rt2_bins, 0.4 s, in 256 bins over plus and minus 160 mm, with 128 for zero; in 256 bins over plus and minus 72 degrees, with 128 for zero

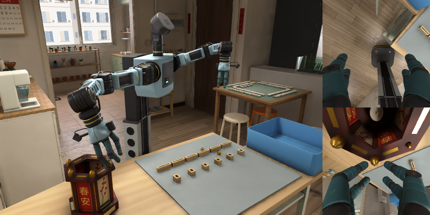R 190 -752 208, 35 13 -93, -36 93 0, 30, tips 19 -23 131, 19 23 131, -19 22 130, -19 -22 130. L 430 129 291, 0 0 -100, 0 -100 0, 112, tips 19 66 131, 19 -66 131, -19 -66 131, -19 66 131. Base. Camera 606 -1351 620, -35 88 -32, 93 37 -1

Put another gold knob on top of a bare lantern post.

0 156 203 120 128 128 162 182 128 128 128 128 128 128 128 129 129 128 127 129 128 128 128 128 128 128 0 128 128 128 128 128 128 128 128 128 128 128 128 128 128 128
